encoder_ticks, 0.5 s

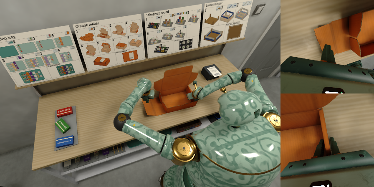R joints 114 23 -120 113 81 -88 124, 552 -115 22, 51 -15 -84, 0 -99 17, 21. L joints 107 51 -94 97 125 -96 45, 558 250 87, 3 -15 -99, -49 -86 11, 0. Torso joints 200. Base. Camera -43 478 1007, 59 -17 -79, -28 -96 -1
3350,2307,684,3329,2974,1047,3454,21,3267,2628,980,3150,3469,951,2561,0,200,0,0,2048

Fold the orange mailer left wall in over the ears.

3343,2307,674,3331,2946,1040,3474,21,3218,2701,966,3124,3395,1066,2728,0,199,0,0,2048
